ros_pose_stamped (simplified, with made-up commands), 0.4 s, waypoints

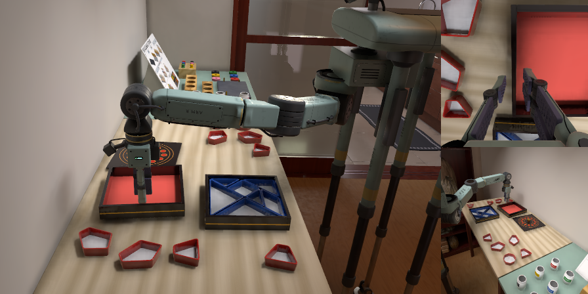R 805 321 83, -1 -1 -100, 7 -100 1, 28. Base. Camera 677 1177 621, -7 -90 -43, -100 6 4
pose: {position: {x: 0.8047, y: 0.3211, z: 0.0833}, orientation: {x: 0.999, y: 0.033, z: -0.004, w: 0.006}}
gripper: {position: 0.0281}
base: {forward: 0.0000, left: 0.0000, turn_left: 0.000}

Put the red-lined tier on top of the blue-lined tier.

pose: {position: {x: 0.8073, y: 0.3231, z: 0.0348}, orientation: {x: 0.999, y: 0.034, z: 0.004, w: 0.000}}
base: {forward: 0.0000, left: 0.0001, turn_left: 0.000}
